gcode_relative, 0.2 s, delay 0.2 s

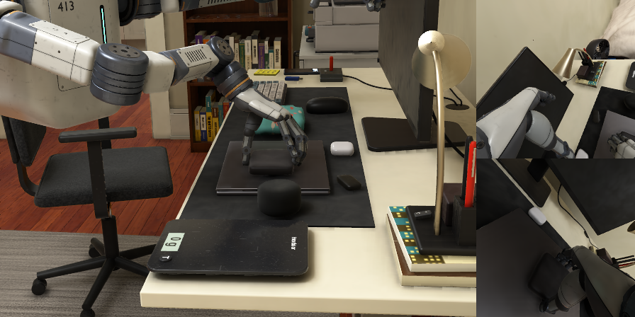R 371 205 33, 12 -16 -98, 84 54 2, 83, tips 14 -2 125, 21 96 125, 4 96 126, -13 92 122, -27 91 109. L 476 282 321, 0 0 -100, -100 0 0, 96, tips 15 12 123, 21 -106 124, 4 -106 125, -13 -107 122, -28 -104 102. Camera 1094 -765 439, -61 73 -32, 77 63 -3

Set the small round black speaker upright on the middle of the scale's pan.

T1 G91 G1 X0.0 Y0.0 Z0.0 A0.0 B0.0 C0.0 S96.0
T1 M100 (thumb) -0.7 3.4 1.5
T1 M100 (index) 0.1 2.9 -1.0
T1 M100 (ring) 0.0 1.1 0.4
T1 M100 (little) -0.5 1.6 -0.6
